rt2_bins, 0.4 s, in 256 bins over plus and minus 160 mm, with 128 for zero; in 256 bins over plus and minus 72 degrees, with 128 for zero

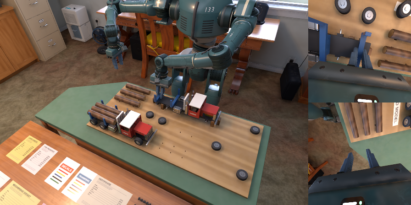R 354 -372 188, 0 0 -100, 100 0 0, 40. L 382 -88 76, 21 0 -98, 1 -100 0, 13. Base. Camera 1116 342 845, -61 -39 -69, -49 87 -6

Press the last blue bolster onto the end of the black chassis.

0 128 128 128 128 128 128 163 128 128 116 128 128 128 255 128 128 128
